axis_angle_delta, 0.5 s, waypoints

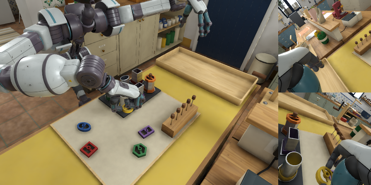R 777 -182 94, 2 3 -100, 49 87 4, 24, tips 25 27 133, 25 89 136, 9 54 82. L 674 323 295, 0 0 -100, -100 4 0, 119, tips 21 14 152, 30 -130 154, 6 -130 154. Camera 1202 -523 651, -56 52 -64, 66 75 4

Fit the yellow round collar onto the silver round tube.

right position: -7.3 3.7 1.7; rotation: 0.03 0.00 -1.00 8.7; gripper: 1.0; thumb: 0.1 0.6 -0.2; index: 0.1 -0.7 -0.2; middle: 0.0 0.2 -0.4
left position: 0.0 0.0 0.0
